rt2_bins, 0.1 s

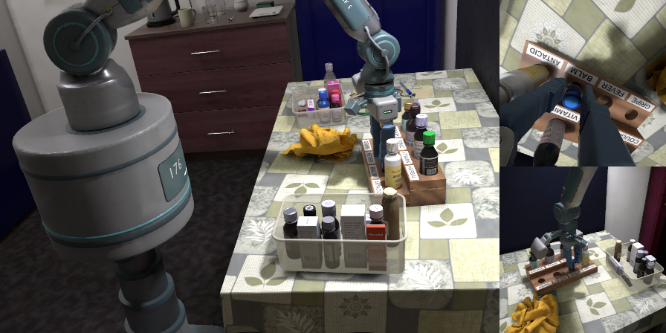R 609 170 78, 0 0 -100, -26 97 0, 28. Base. Camera 582 -922 625, -23 86 -45, 97 18 -15

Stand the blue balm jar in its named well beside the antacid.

0 128 128 125 128 128 128 183 128 128 128
